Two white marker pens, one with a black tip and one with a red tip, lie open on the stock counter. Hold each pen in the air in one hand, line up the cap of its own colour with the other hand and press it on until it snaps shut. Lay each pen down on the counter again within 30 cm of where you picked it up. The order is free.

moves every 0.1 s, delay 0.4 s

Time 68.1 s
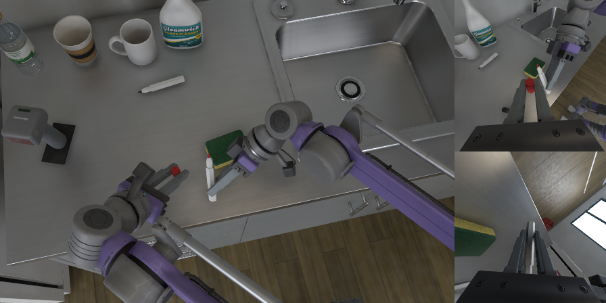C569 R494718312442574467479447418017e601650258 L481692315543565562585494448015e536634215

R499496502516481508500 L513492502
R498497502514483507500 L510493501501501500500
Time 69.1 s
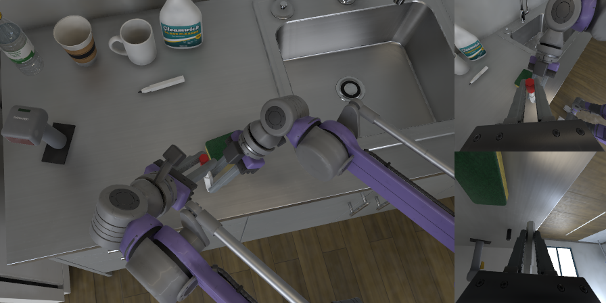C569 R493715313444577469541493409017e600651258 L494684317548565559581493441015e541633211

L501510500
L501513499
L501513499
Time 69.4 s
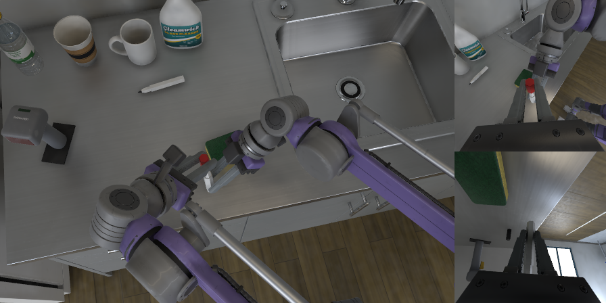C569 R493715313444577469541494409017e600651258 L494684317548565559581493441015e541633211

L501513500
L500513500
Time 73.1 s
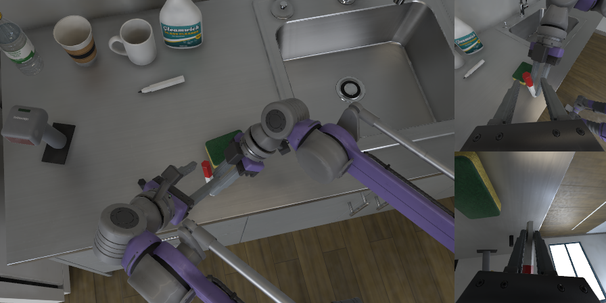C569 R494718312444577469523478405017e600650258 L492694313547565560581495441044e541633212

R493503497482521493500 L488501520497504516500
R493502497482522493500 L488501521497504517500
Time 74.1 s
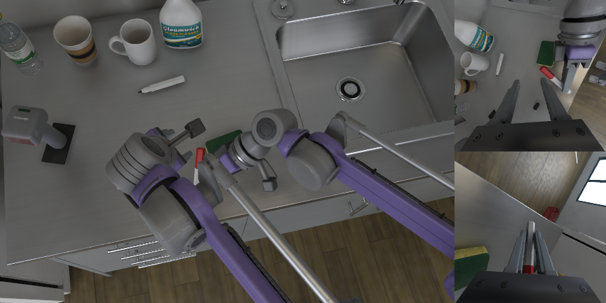C569 R486721309438570466444429457017e597653259 L478693329512588547562530428044e536635218

R494503498481520492500 L490503518497509516500
R493502498481520492500 L490503518497509516500
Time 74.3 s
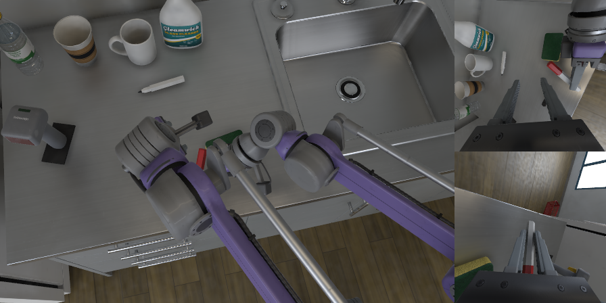C569 R484721308436569466435428477017e597653259 L476693333503590544554536424044e535636221

R493502498480520492500 L489503519498509515500
R493503498481521492500 L490503519498510515500
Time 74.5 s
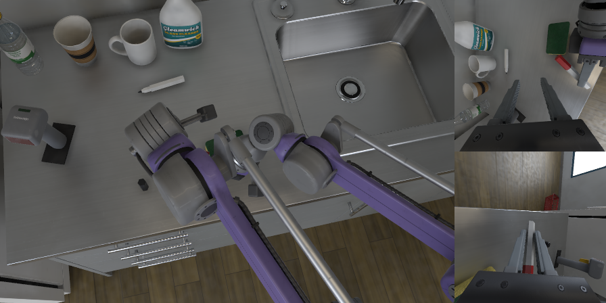C569 R483722308434567466429430498017e596653259 L473694337494591542545540420044e534637223

R493504498481520492500 L489504519498510515500
R494504497481520491500 L490503520498510515500
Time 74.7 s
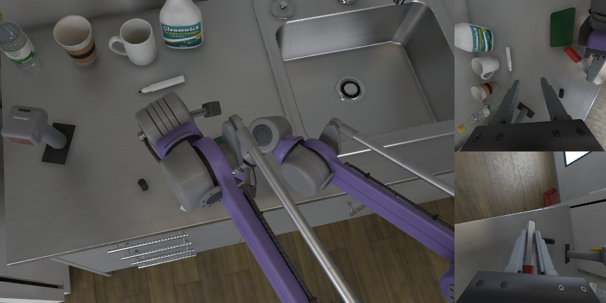C569 R481722307433567466426436519017e596654260 L471695341486591540534542416044e533638226

R493505498481520491500 L490503520499510513500
R493506498481520491500 L491503519499509512500
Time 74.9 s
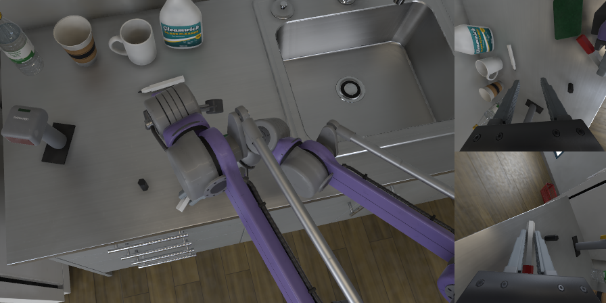C569 R480723307432566467427445540017e595654260 L469695345479589540523544413044e532639229

R496507499482518492500 L491503518500508511500
R498507499484516492500 L492502516500507509500
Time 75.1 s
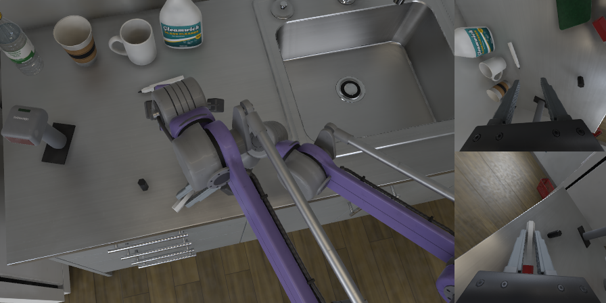C569 R478724306431565468431457558017e595654259 L466696350472587540510544411044e532640232

R499507500487514494500 L494501513500506507500
R500507500491510495500 L495501511500504505500
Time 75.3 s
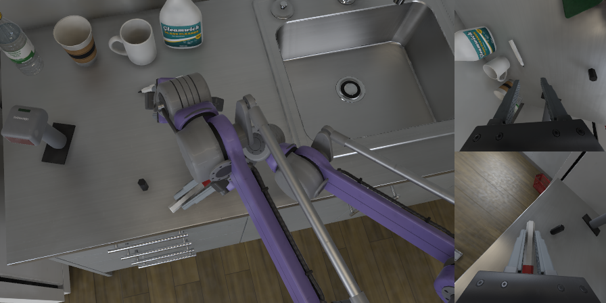C569 R477725306431565469439471574017e594654259 L464697354467584542499544410044e531642234

R500508500494506497500 L496501508500503503500
R500510500 L498501506500502502500
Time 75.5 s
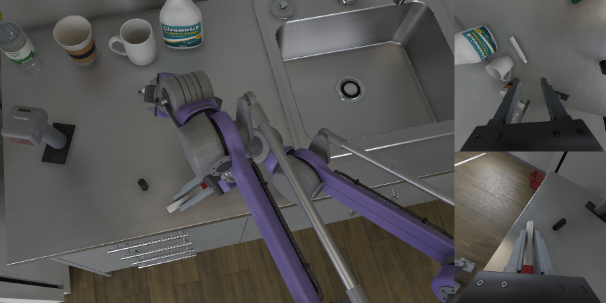C569 R476726306431566469448485584017e593655259 L462697358462582544490543410044e530643236

R500510500
R500508500
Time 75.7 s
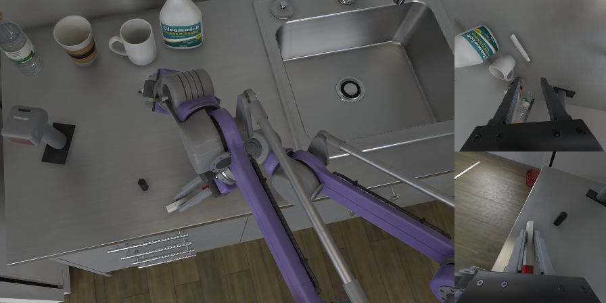C569 R476728305431566470456496590017e593655260 L461698361460580545485543411044e530644238

R500505500
L499500500
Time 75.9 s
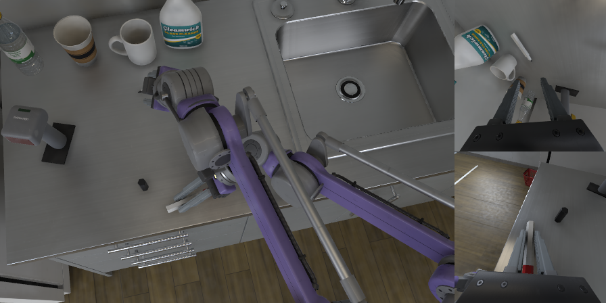C569 R476730305431566470460500592017e593656260 L460698363460579546482542411044e529645239

hold
R500500500500500499500
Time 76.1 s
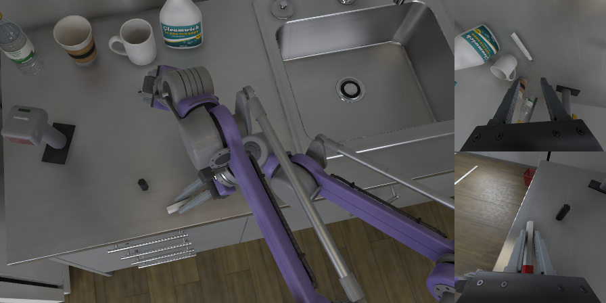C569 R476732305431566470460500592017e592656260 L460698363459579546481542411044e529645240

hold
hold
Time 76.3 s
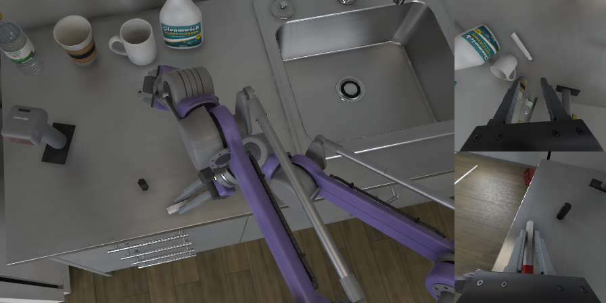C569 R476733305431566470460500591017e592657261 L460698363459579546481542411044e529645240

R500501500500500500527
hold
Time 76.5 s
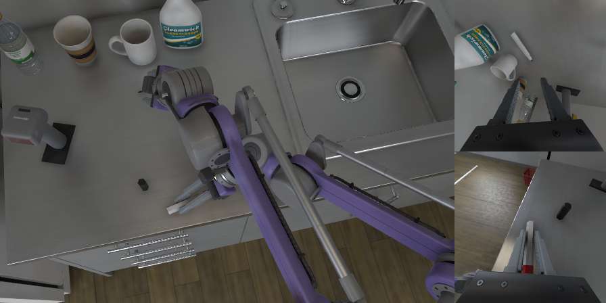C569 R476733305431566470460500591017e592657261 L460698363459579546482542411044e529645240

hold
hold
R500500501
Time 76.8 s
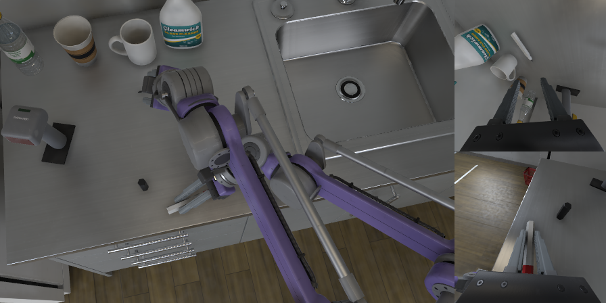C569 R476733305432566470460500591017e592657261 L460698363459579546482542411044e529645240

hold
R500499501
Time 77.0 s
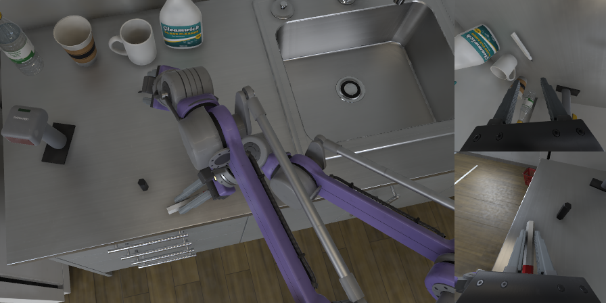C569 R476733305431566470460500591024e592657261 L460698363459579546482542411044e529645240

R504490501 L502501501500500501500
R508481503500500501500 L505502503498500503500
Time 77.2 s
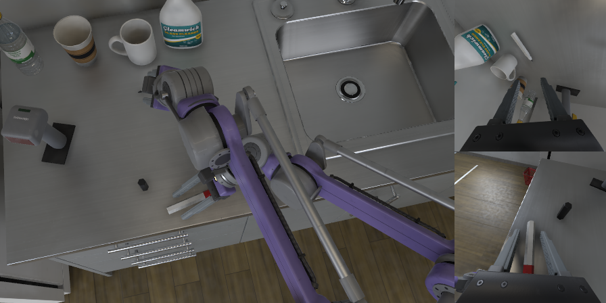C569 R476733305431566470460500591044e592657261 L460698363459579546482542411044e529645240

R516476505498501504500 L510505507495498506500
R524476506497502508500 L515509511493497509500
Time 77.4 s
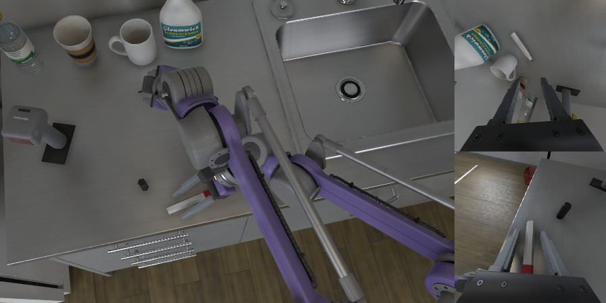C569 R476733306432566470460500591044e592657261 L460698363459579546482542411044e529645240

R534485506497502512500 L518513515490496513500
R543495505497503514500 L518515518488495516500
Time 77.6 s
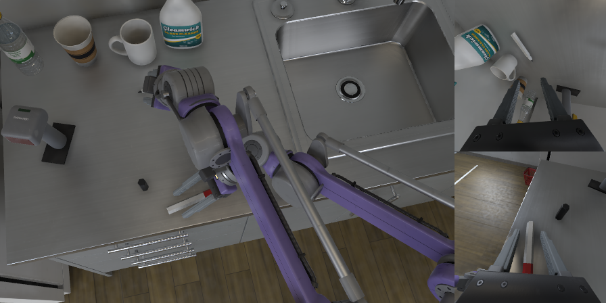C569 R476731306432566470460500591044e593656260 L460698363459579546481542411044e529645240

R547499506498503515500 L517517522487495517500
R547499507500503515500 L517519524488495517500
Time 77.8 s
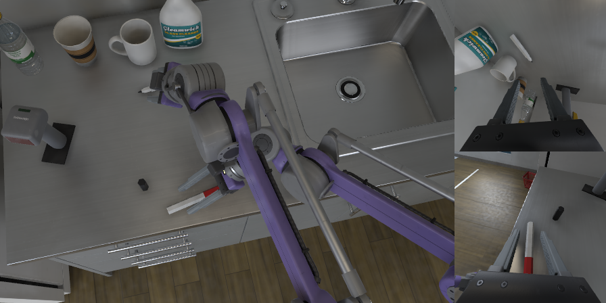C569 R481724307428563469461500592044e596653259 L463700365453578541481536409044e530646242

R546497508502503514500 L516520524490496515500
R544494508504503513500 L514519523492498512500
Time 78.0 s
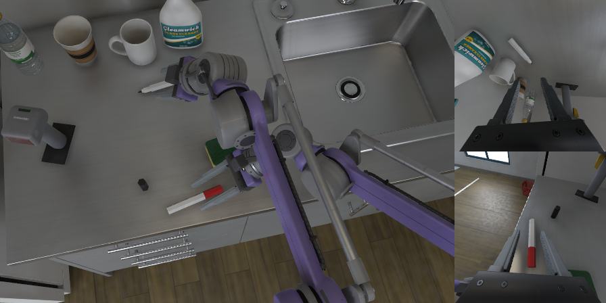C569 R487722308424557470462499592044e601650258 L466702368447577536480529407044e531649247

R539493507505502510500 L506519517495499509500
R532494506504501507500 L498520511497499506500
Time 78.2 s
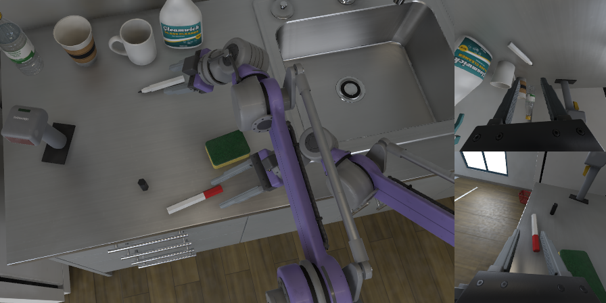C569 R500722310415545471466495594044e607647257 L471707374433571524481515403044e533656255

R523496504503500505500 L494517506
R516498503502500503500 L492512503
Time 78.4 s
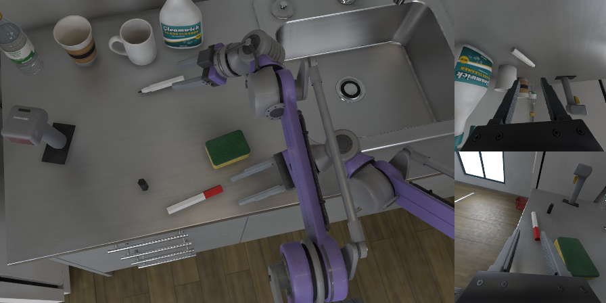C569 R508721311411538474468491594044e612645256 L474710378427566518482508402044e535665264

R508499502 L494507501
hold
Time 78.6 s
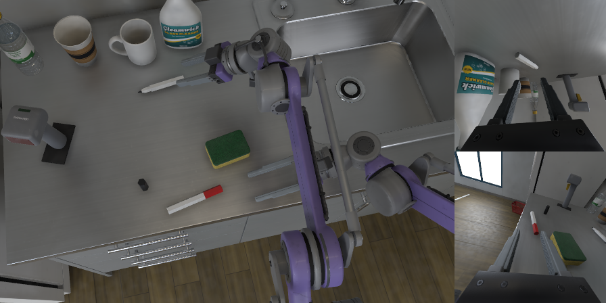C569 R519719313407531477471483594044e615643255 L475715383421560514483501401044e537673270

hold
hold
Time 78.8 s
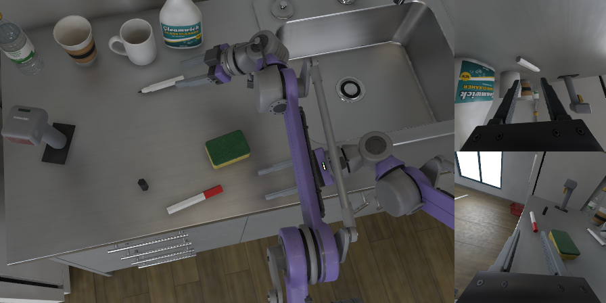C569 R523719314406528478472480594044e617642254 L474719384421559514483500401044e537678272

R500500500 L494509501
L487517502
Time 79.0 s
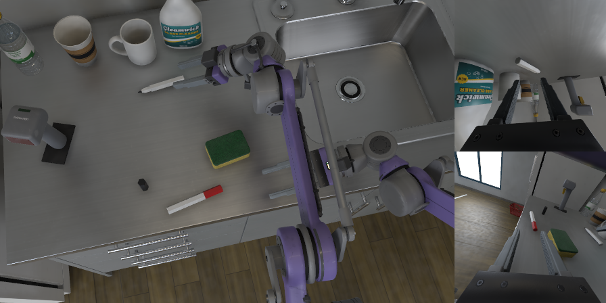C569 R525718315406527479473480594044e618642254 L473720384421559514483500401044e536679272

L484520503
L485519503
L488516502
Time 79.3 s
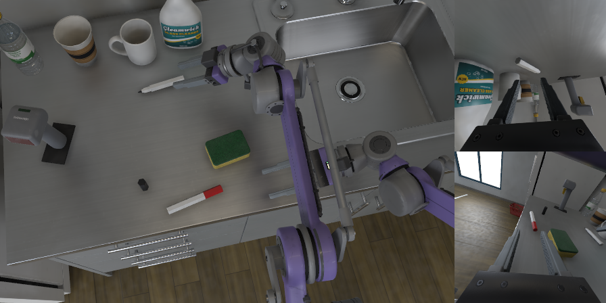C569 R525718315406528478472480594044e618642254 L473720384421559514483500401044e536678272

L491512502
L493509501
